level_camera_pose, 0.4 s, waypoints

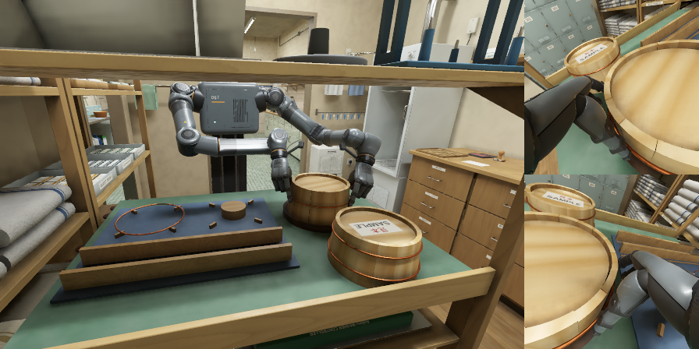R 106 349 822, 28 96 -4, -26 3 -96, 70, tips 15 -16 120, 29 104 124, 6 36 72, -12 33 68. L 320 351 790, -31 95 5, 6 -3 100, 70, tips 15 15 121, 29 -106 123, 6 -36 72, -12 -33 68. Base. Camera 1227, 0 32 95, 100 -1 0
R526587456528596496474503404070t500500500i500500500m500500500r500500500 L580588448469595505506497600070t500500500i500500500m500500500r500500500 B500500500

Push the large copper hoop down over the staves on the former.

R528594456529596496474504403066t508502502i500498501 L578595447468595505506497600055t506497501i499504501
